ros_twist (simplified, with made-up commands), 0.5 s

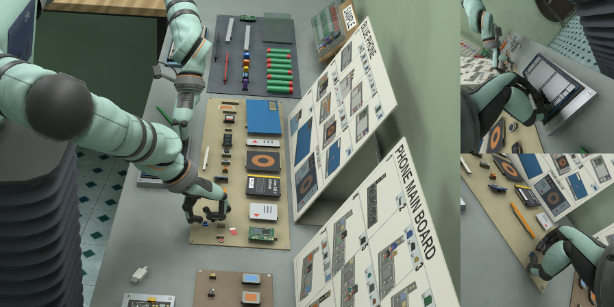R 487 -206 8, 0 0 -100, 97 25 0, 5, tips 15 27 90, 15 53 91, 5 37 62. L 416 56 18, 3 -1 -100, 1 100 -1, 2, tips 16 -28 90, 16 -49 91, 5 -38 52. Base. Camera 530 -1356 853, -1 86 -52, 100 4 5

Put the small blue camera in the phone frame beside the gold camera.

right_twist: {linear: {x: -0.001, y: 0.001, z: -0.010}, angular: {x: 0.00, y: 0.00, z: 0.00}}
right_gripper: {position: 0.006}
right_thumb: {thumb_x: 0.000, thumb_y: 0.000, thumb_z: 0.000}
right_index: {index_x: 0.000, index_y: 0.000, index_z: 0.000}
right_middle: {middle_x: 0.000, middle_y: 0.000, middle_z: 0.000}
left_twist: {linear: {x: 0.000, y: 0.000, z: -0.002}, angular: {x: 0.00, y: 0.00, z: 0.00}}
left_gripper: {position: 0.000}
left_thumb: {thumb_x: 0.000, thumb_y: 0.000, thumb_z: 0.000}
left_index: {index_x: 0.000, index_y: 0.000, index_z: 0.000}
left_middle: {middle_x: 0.000, middle_y: 0.000, middle_z: 0.000}
cmd_vel: {linear: {x: 0.000, y: 0.000}, angular: {z: 0.000}}
